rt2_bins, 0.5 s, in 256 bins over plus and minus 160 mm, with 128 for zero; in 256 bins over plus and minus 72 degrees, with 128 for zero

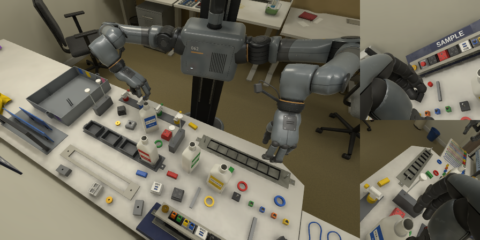R 393 -246 252, -1 0 -100, 16 99 0, 38, tips 17 20 124, 26 74 125, 6 74 125, -13 40 67. L 553 263 298, 0 -1 -100, -99 -12 0, 38, tips 17 -19 124, 26 -74 125, 6 -74 124, -13 -40 66. Base. Camera 883 72 794, -58 -17 -79, -27 96 0

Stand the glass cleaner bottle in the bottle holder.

0 133 142 122 128 128 141 155 128 128 128 128 128 128 128 128 128 128 128 128 125 197 139 128 128 135 154 128 128 128 128 128 128 128 128 128 128 128 128 128 128 128
